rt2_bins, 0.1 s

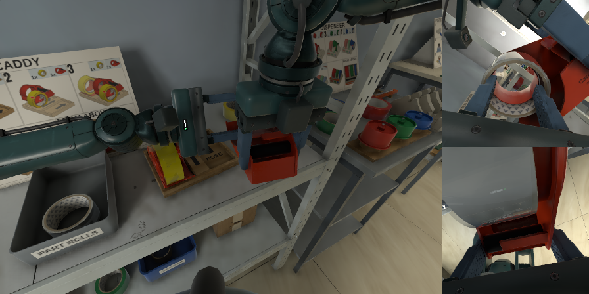R 349 -94 193, -1 0 -100, 19 -98 -1, 75. L 428 -61 224, 19 -98 0, -40 -8 -91, 53. Base. Head -3 40. Camera 114 -4 414, 76 -4 -64, -5 -100 0

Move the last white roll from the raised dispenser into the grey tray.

0 128 128 128 128 128 128 116 127 134 128 128 128 128 112 128 128 128 128 128
